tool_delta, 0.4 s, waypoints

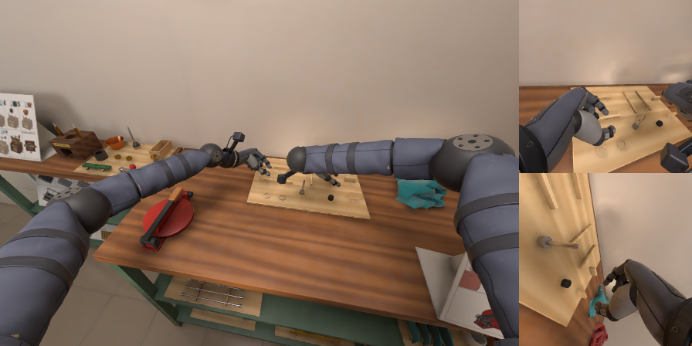R 265 448 502, 75 64 -14, 18 0 98, 22, tips 15 21 124, 15 72 126, 6 43 74, -10 40 66, -21 39 59. L 30 444 547, 75 64 -13, -17 0 -98, 13, tips 15 -27 124, 15 -66 125, 6 -44 74, -10 -40 66, -21 -39 60. Base. Head 0 40. Camera 560, 0 65 76, 100 0 0

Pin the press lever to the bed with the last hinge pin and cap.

R568500559499500500499t500499500i500500500m500500500r500500500l500500500 L500500500t501500500i500500500m500500499r500500500l500500500 B500500500 E499500
